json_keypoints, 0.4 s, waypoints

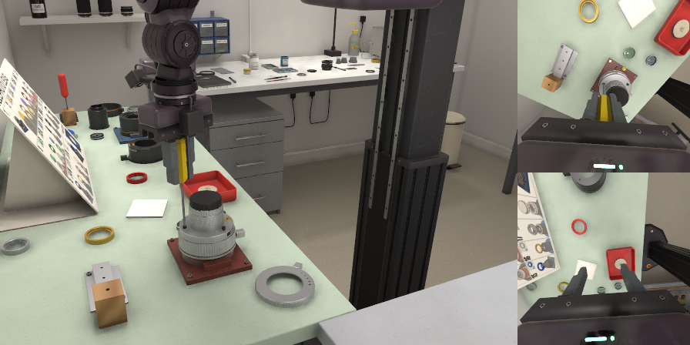R 386 -199 181, 0 0 -100, -100 1 0, 62. L 446 98 168, 0 0 -100, -90 -43 0, 20. Base. Camera 611 774 471, -38 -84 -40, -91 41 1
{"right": {"points": [385.7, -199.1, 301.5, 427.4, -199.6, 181.7, 345.2, -199.0, 181.3]}, "left": {"points": [446.2, 97.4, 288.2, 428.5, 89.4, 168.2, 464.4, 106.4, 168.3]}, "base": [0.0, 0.0, 0.000]}

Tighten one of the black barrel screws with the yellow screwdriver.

{"right": {"points": [385.6, -199.1, 301.4, 427.3, -199.8, 181.6, 345.1, -199.1, 181.2]}, "left": {"points": [444.3, 97.3, 286.7, 434.2, 100.2, 166.7, 453.5, 94.7, 166.6]}, "base": [-0.2, -0.1, 0.000]}
